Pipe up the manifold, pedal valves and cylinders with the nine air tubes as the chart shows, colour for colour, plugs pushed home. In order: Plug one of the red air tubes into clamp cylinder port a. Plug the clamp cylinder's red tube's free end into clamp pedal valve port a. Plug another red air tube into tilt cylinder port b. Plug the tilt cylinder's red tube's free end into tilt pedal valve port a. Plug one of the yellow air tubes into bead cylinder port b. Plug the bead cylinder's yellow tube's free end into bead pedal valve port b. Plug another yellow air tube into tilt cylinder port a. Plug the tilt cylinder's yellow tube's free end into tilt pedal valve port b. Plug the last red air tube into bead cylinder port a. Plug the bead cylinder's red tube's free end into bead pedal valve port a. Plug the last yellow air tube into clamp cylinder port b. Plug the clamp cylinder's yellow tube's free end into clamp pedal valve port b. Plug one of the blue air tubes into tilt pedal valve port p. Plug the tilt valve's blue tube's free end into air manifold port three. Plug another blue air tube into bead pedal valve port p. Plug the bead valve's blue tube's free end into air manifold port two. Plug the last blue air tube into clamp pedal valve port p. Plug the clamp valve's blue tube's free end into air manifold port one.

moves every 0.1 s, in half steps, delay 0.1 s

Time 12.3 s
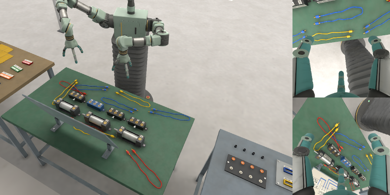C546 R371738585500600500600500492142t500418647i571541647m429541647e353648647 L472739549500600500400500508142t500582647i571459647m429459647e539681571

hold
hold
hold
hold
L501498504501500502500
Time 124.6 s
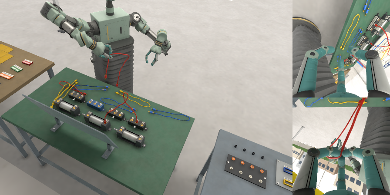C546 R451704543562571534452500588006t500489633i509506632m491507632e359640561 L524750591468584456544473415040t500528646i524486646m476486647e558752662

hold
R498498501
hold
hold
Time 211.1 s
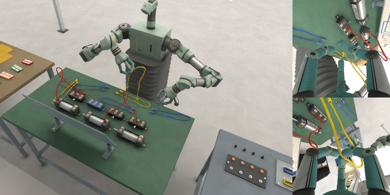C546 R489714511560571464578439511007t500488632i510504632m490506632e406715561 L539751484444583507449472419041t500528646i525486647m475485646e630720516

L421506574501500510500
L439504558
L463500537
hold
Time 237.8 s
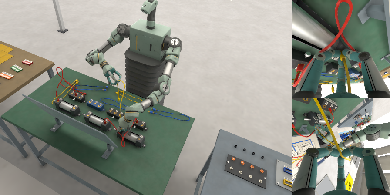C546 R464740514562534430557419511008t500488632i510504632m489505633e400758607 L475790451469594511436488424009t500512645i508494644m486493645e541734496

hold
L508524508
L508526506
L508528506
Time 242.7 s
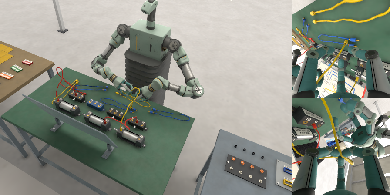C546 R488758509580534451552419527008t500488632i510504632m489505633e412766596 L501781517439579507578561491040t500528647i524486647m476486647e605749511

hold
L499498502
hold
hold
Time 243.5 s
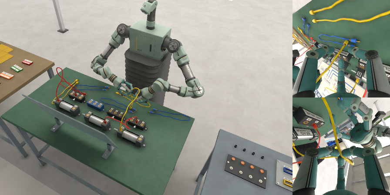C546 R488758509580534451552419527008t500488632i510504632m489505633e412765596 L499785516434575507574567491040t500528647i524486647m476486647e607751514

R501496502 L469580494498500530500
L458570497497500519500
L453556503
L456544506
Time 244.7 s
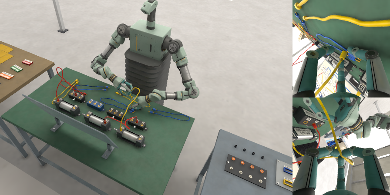C546 R488758509580534451552419527008t500488632i510504632m489506633e412765596 L489802515423563507562577490040t500528646i524486647m476486647e603766527

L493504491
hold
hold
Lt500503501
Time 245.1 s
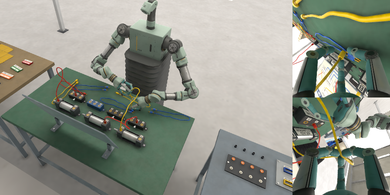C546 R488758509580534451552419527008t500488632i510504632m489506633e412765596 L489802514423563507562577490038t500526646i524486647m476486647e603766526

Lt500504501
hold
Lt500499501i496503500m503502500
Lt500498501m504502500
Lt500497501i495503500m504503500
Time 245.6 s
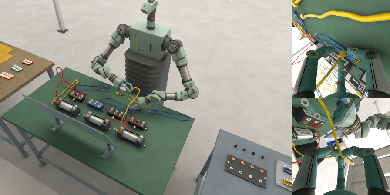C546 R488758509580534451552419527008t500488632i510504632m489506633e412765596 L489802514423563506563577490037t500525646i524486647m476486647e602766526

Lt500496501i495503500m504503500
Lt500495500i495503500m504503500
Lt500495500i495503500m505502500
Lt500494500i495503500m505502500
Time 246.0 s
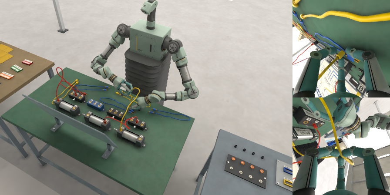C546 R488758509580534451552419527008t500488632i510504632m489506633e412765596 L489803514423563507563577490026t500521647i518490647m481490647e602766526

Lt500495500i495503500m505503500
Lt500494500i495503500m500500499
Lt500494499i499501499
Lt500495500
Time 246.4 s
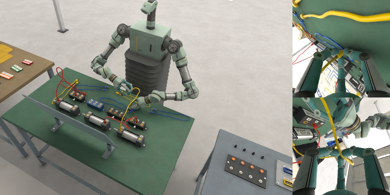C546 R488758509580534451552419527008t500488632i510504632m489506633e412765596 L488803514423563507562577490017t500515647i514492647m484491648e602766526

Lt500495500
Lt500496500
Lt500495500
Lt500491495i487507493m513507494
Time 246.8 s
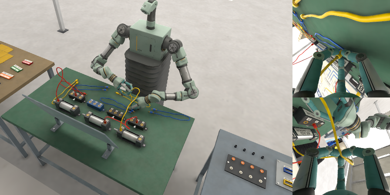C546 R488758509580534451552419527008t500488632i510504632m489506633e412765596 L488803514423563507562577490012t500508647i513493646m483490646e602766526

Lt500481487i474514482m526515484
Lt500476481i468518473m532519475
Lt500479484m530516476
Lt500483487i470515475m526513479
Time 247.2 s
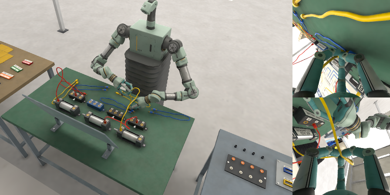C546 R488758509580535451552419527008t500488632i510504632m489506633e412765596 L488802514423563507562578490001t500500643i511497645m487494644e602766526

Lt500484488
Lt500507506i500498503m497497504
Li499499503m499497504
Li497499502m500498503
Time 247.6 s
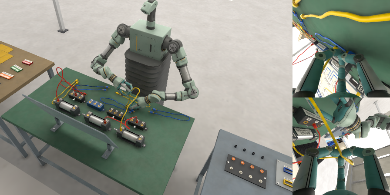C546 R488758509580535451552419527008t500488632i510505632m489506633e412765596 L489803514423563507562577490000t500498641i509497644m490496643e602766526

Lt500507502i498499499m503500500
Lt500515501i505495499m496497500
Lt500523501i513491499m488492500
Lt500520500i513491500m487492500
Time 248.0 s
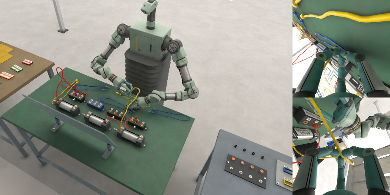C546 R488758509580534451552419527008t500488632i510505632m489506633e412765596 L489803514423563507562577490006t500508647i511495647m489494646e602766526

hold
Li504497500
Lt500504501
Lt500505501
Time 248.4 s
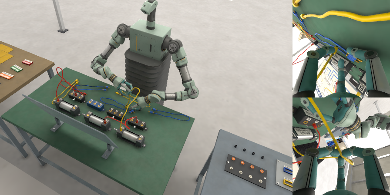C546 R488758509580534451552419527008t500488632i510505632m489506633e412765596 L488802514423563507562578490036t500525646i523486647m477487647e602766526

hold
Lt500505501
Lt500506502
hold
Lt500506502
L511494501t500507502
L523484500
L533474499499500498500
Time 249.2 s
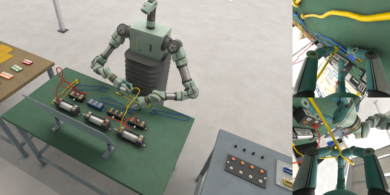C546 R488758509580534451552419527008t500488632i510505632m489506633e412765596 L489802514423563507562578490039t500527646i524486647m476486647e603766526

L537466500501500496500
L540456501500500494500t500499500
L542450501501500487500t500496499
L545440504501500481500
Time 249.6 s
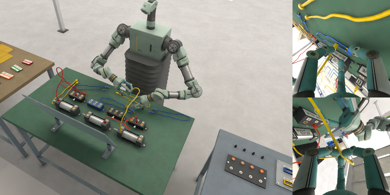C546 R488758509580535451552419527008t500488632i510505632m489506633e412765596 L495797514424565507564576490042t500532648i524486647m476486647e608761524

L547430506501500473500t500497499
L543432507500500471500
L537440506501498473500
L524458506500498479500
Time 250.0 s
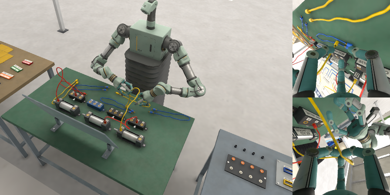C546 R488758509580534451552419527008t500488632i510505632m489506633e412765596 L501788514432573507573568491040t500528647i524486647m476486647e611753518

hold
hold
hold
hold
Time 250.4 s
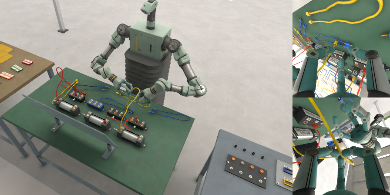C546 R488758509580534451552419527008t500488632i510505632m489506633e412765596 L505784514439579506578562492040t500528647i524486647m476486647e610748513

hold
hold
hold
L499496502
L497496503
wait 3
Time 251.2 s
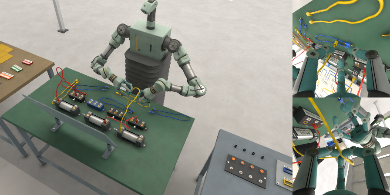C546 R488758509580535451552419527008t500488632i510505632m489506633e412765596 L504783514439579507578561491040t500528647i524486647m476486647e609748513

L484510502506500507500
L465524501512500513500
L442542501520498519500
L428552501525498522500
L424556504523498523500e448568529
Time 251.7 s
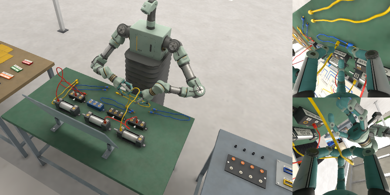C546 R488758509580535451552419527008t500488632i510505632m489506633e412765596 L500787514435575511575566495040t500528647i524486647m476486647e607751515

L427554508519498517500e445564528
L435550512512498513500
L439546513
L448542514
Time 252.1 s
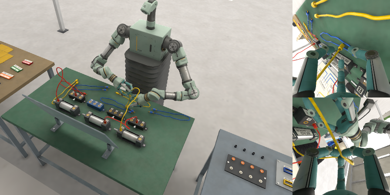C546 R488758509580535451552419527008t500488632i510505632m489506633e412766596 L489794515428567518568573503040t500528647i524486647m476486647e599761519

L458534512
L474522509500500500500
hold
hold
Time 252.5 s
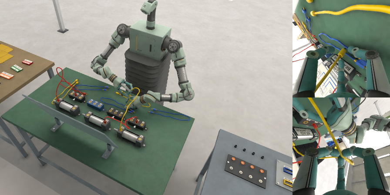C546 R488758509580534451552419527008t500488632i510505632m489506633e412766596 L481801517426565519567574504040t500528647i524486647m476486647e593767521

L499500502
hold
hold
hold
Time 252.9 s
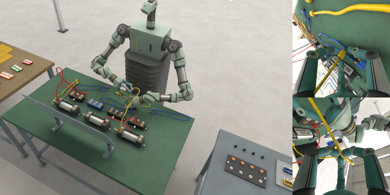C546 R488758509580534451552419527008t500488632i510505632m489506633e412766596 L480802517426565519567574504039t500527646i524486647m476486647e592767521

L498498501t500496501i495503500m504502500
L498500499
Lt500495500m504502500
Lt500494500i495503500m504502500
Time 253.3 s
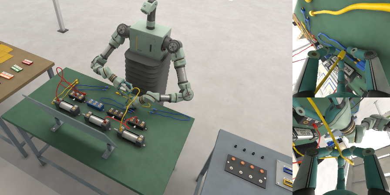C546 R488758509580534451552419527008t500488632i510505632m489506633e412766596 L480802517426565519567574504034t500525647i521488647m478487647e592767521

Lt500494500i495503500m504502500
Lt500494500i495503500m504503500
Lt500494500i495503500m504503500
Lt500494500i495503500m504503500
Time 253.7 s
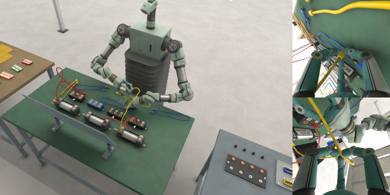C546 R488758509580534451552419527008t500488632i510505632m489506633e412766596 L480802516426565519567574504023t500519647i516490647m482489647e592767521

Lt500494500i495503500m505503500
Lt500499499i495503499m501500499
Lt500490494i487508492m514508492
Lt500480487i475515481m526515482
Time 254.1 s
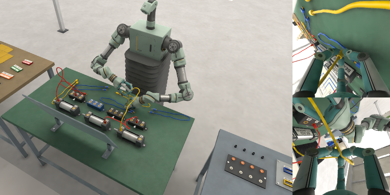C546 R488758509580534451552419527008t500488632i510505632m489506633e412766596 L480802516426565519567574504014t500513648i512493648m484491648e592767521

Lt500479487i474515479m528516480
Lt500482490i477512483m525514483
hold
Li477511484
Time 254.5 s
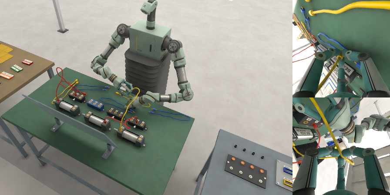C546 R488758509580534451552419527008t500488632i510505632m489506633e412766596 L480802516426565519567574504009t500510645i510495646m485492646e592767521

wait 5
L502498501
hold
hold
Li476510484
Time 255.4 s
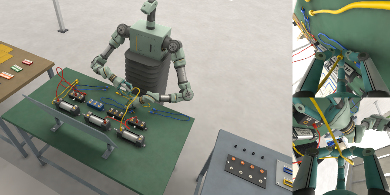C546 R488758509580534451552419527008t500488632i510505632m489506633e412766596 L480802516426565519567574504009t500510645i510495646m485492646e592767521

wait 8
Lt500484491i476510484m526514482
hold
hold
hold
hold
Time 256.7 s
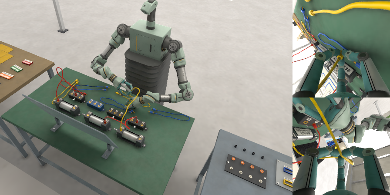C546 R488758509580534451552419527008t500488632i510505632m489505633e412766596 L480802516426565519567574504009t500510645i510494646m485492646e592767521

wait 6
Li476509484
hold
hold
hold
Rt500501499i497500498m503499497
Rt500495500i503503500m497502499
Rt500492501i508506501m493505500
Rt500491501i508506501m492506500
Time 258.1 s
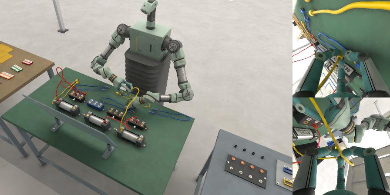C546 R488758509580534451552419527012t500485632i512506631m488506632e412766596 L480803516426565519567574504009t500510645i510494646m485492646e592767521

Ri507505501m493505500 Lt499484491m527514481
Rt500498500i503502500m497502500
hold
hold
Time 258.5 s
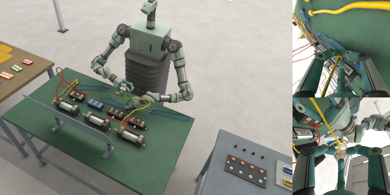C546 R488758509580534451552419527028t500478633i519511632m481511632e412766596 L480803516426565519567574504009t500510645i510494646m485492646e592767521

hold
R499496504
R483486513
R460474528
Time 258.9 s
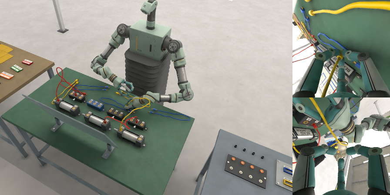C546 R488758510580534451552419527028t500478633i519511632m481511632e412766596 L480803516426565519567574504009t500510645i510494646m485492646e592767521

R431458544
R406444559502502501500 L499494502t499485492i475508484m528514481
R387434571505506505500 L499472504
R374428576509512510500 L497446503501498498500
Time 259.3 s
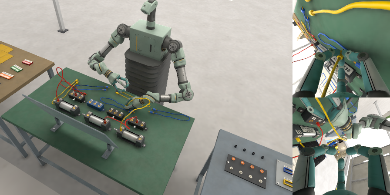C546 R477752516579535450552419526028t500478633i519511632m481511632e405762602 L480802516426565519567574505009t500510645i510494646m485492646e592767521

R368426578513516515500 L485416504503486489500
R366426579515520517500 L472402504504472476500
R366426577516522519500 L454412505505456465500t499484490i474509482m530515478e399470441
R366426577517524518500 L441434504507442459500t499481489i471511479m532517475e364472444
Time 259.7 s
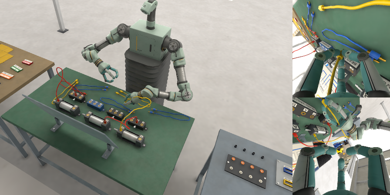C546 R455741528572544446560422515028t500478633i519511632m481511632e392749616 L477791517430570514571569511009t500510645i510494646m485492646e589764516

R366426577518524520500 L435454504506432455500t499479486i469513475m535518471e340472453
R367426576517524518500 L430466501502426456500t499478486i468514474m536519470e327462459
R377430571516524519500 L425472492497422459500t499478486m536519469
R388436566513522517500 L422480480494422464500t499478486m535518471
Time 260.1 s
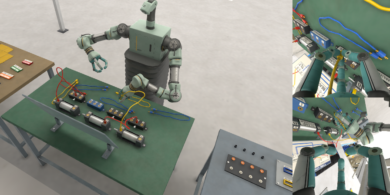C546 R433730539559556442569428500028t500478633i519511632m481511632e383731631 L467784517447585495577550540009t500509645i509494646m485492646e566759508

R411448552510518514500 L420494458494430471500
R432460540507514510500 L422508435494444477500
R461474525 L435514429494460485500
R481484514 L449516437495472491500t499479486
